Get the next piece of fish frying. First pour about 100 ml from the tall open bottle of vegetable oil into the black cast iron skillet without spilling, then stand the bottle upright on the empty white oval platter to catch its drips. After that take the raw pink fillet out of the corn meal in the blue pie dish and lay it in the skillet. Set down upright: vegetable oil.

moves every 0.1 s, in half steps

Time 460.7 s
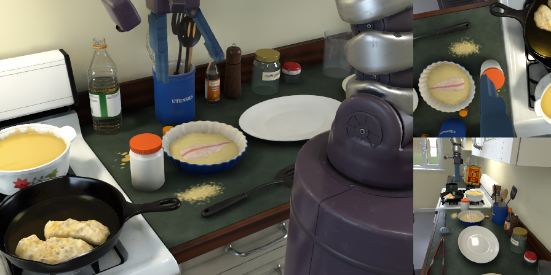C530 R478613498501600500414500449116e510494468

R502496499
R501498502503500501500
R494500507503500503500
R482502514509502505500
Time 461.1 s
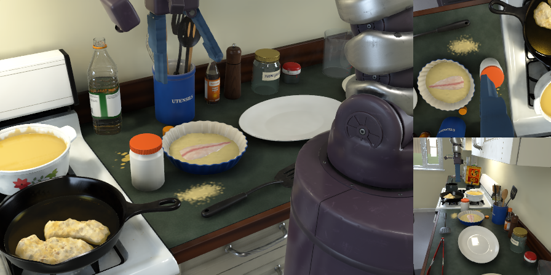C530 R477613500500600501414500449116e510494468

R470504526514502507500
R460506538520502511500
R450508549524502515500
R440508557530504517500
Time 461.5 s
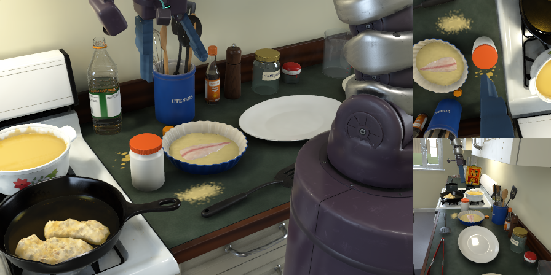C530 R467616509492598516413501451116e505497466

R432510563535504519500
R427510568538504520500
R425510568538504520500
R430512569536504521500
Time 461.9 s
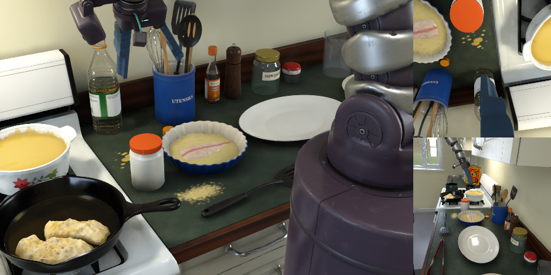C530 R453619521483591537412502453116e495504461

R432514572536504521500
R436518572533502520500
R437526574530502517500
R447528568524502515500
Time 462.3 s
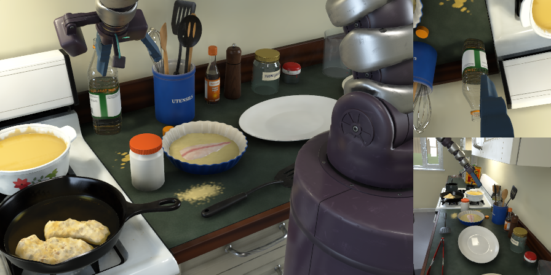C530 R437626539474578557410502457116e484520458

R457528556519500513500
R464528551516500511500
R469530544513498510500e511580530
R475528537510498509500e514560540
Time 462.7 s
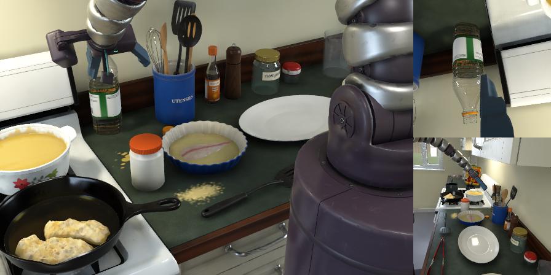C530 R430631549472571564409502458116e483539461

R480520524e509536535
R489512516503498507500e507522521
R497500508e505510511
hold
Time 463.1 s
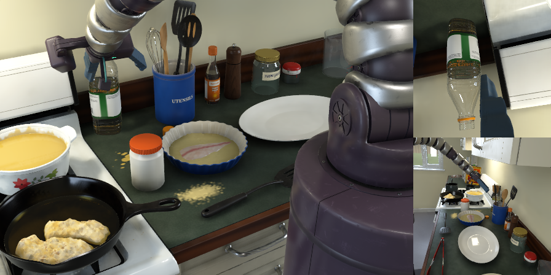C530 R427635553470568566409501458116e484544466

hold
R502496499
hold
hold
R504494498
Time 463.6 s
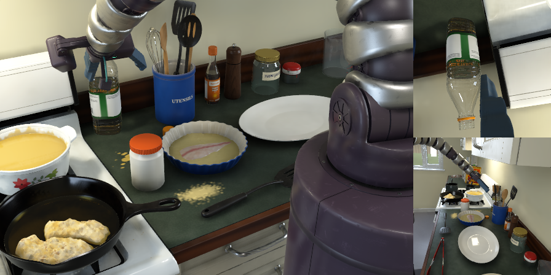C530 R427635553469568566410500457116e484544466

R505492498
hold
R504496498
hold
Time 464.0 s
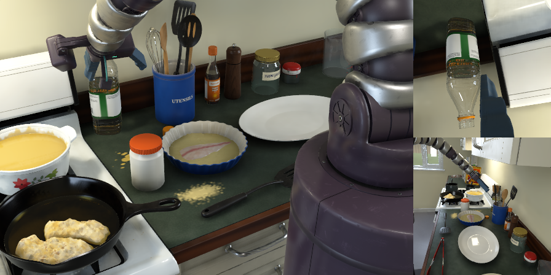C530 R427634552469568566410500457116e484543466

hold
R500502504
R495512513
R488524523e507532550
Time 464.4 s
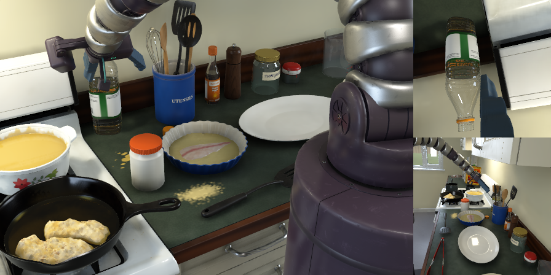C530 R426637555469568566409500458116e485545469

R486538533e504540562
R478544543501500502500e498552573
R476548550501500502495e498560573
R480548548
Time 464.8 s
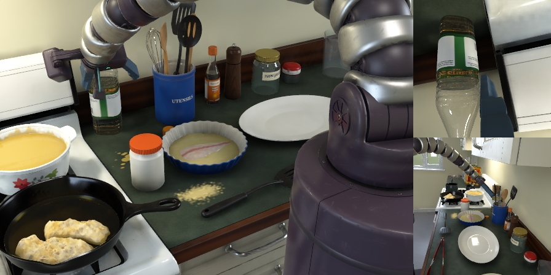C530 R421646563470569567409501459112e484556483

R481544546501500502493
R489538540
R493532534
R497520528
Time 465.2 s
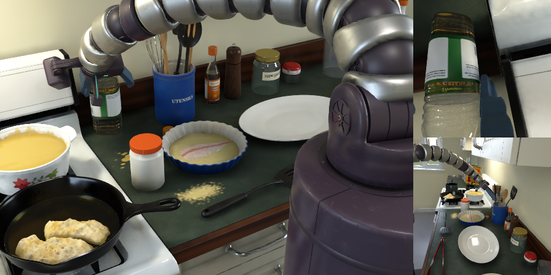C530 R418655572471569566409501459105e484569494

R500514520
R503506512
R504502505
R505502502
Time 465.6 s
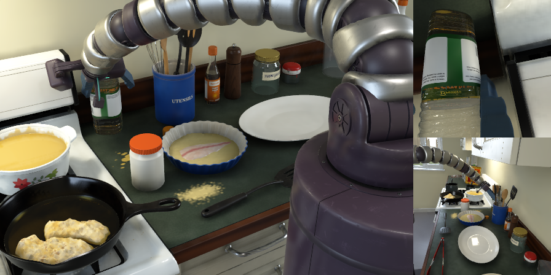C530 R418657575470568567409500459105e485572496

hold
hold
R504498500500500500460
R504498500500500500460
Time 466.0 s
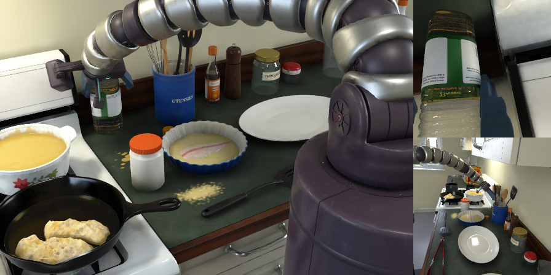C530 R418658575470568567409500459095e485573496

R504498498500500500460
R502498499500500500490
R501498497500500500490
R501498497500500500490
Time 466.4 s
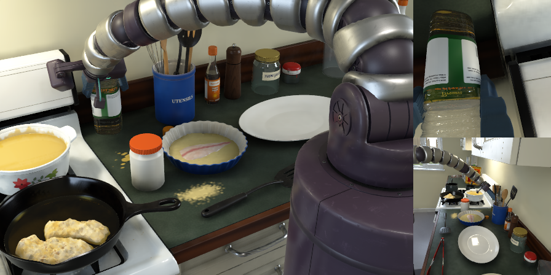C530 R418658575470568567409500459086e486573496

R501498497500500500490
R501498497500500500490
hold
hold
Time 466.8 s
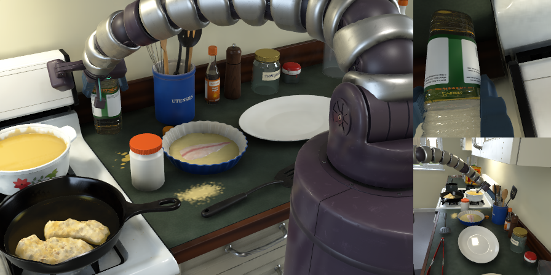C530 R418658576470568567409500459085e486573496

hold
hold
hold
R501494497
R502488495
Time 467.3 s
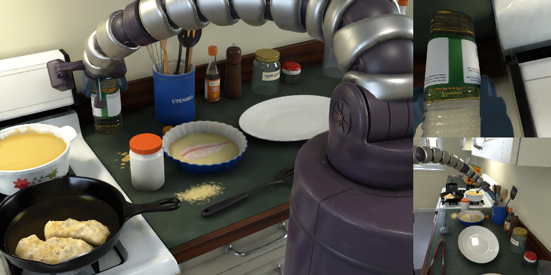C530 R418658576470568567409500459085e486572496

R506480489
R512468484
R519454474501498497500
R521442464503498497500
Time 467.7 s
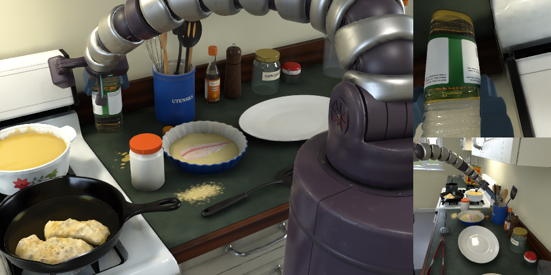C530 R420654572468568566409499458085e487565493

R527440457502498495500e499438454
R526444451502498495500e494440443
R529448448504496494500e479438433
R528448446506496493500e469440422
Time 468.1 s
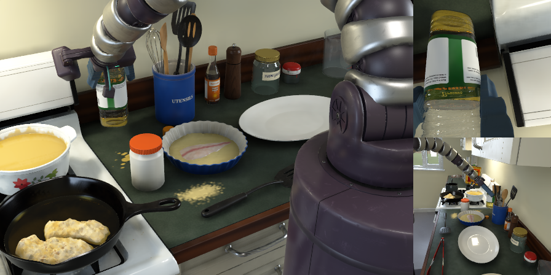C530 R426644562467568566411500455085e487552479

R527446444505498491500
R526446440506496489500
R523448435509490485500
R522454437512486482500
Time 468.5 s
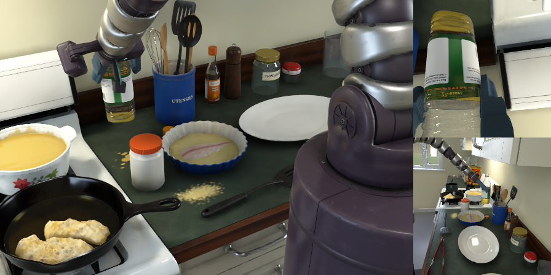C530 R431635551466567566413505450085e483541459

R520462443513484479500
R509468448513478479500
R507472451514476478500
R506476456516474477500
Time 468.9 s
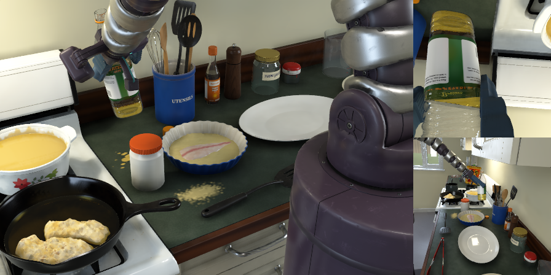C530 R435628538464566566425522437085e482537445

R504476455518472477500
R506478456517474475500
R506482454517472475500
R507486453517470475500
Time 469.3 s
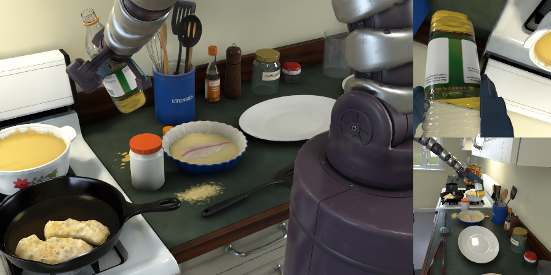C530 R435625529460564565444539427085e483538433

R510490454519472474500
R506498454519472474500
R507506451517472475500
R508510450517472475500
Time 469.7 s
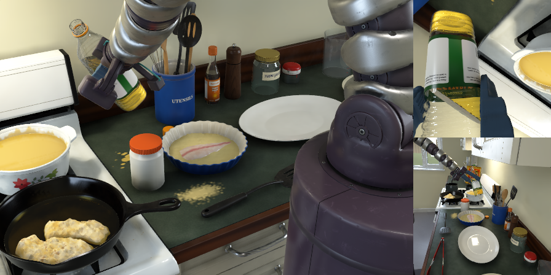C530 R437625521456563564465554423085e484540423

R507514451517472475500
R507518453517474475500
R507518451516474477500
R506520449516472477500
